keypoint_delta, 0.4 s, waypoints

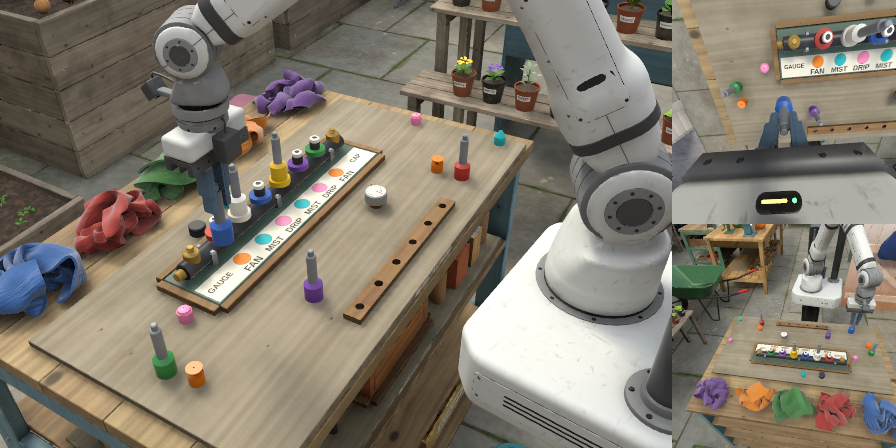R -182 526 753, 0 100 -1, 52 1 85, 14. Base. Camera 752, -2 61 80, 100 4 0

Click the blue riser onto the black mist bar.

R513459640507499513492499489 B500500500
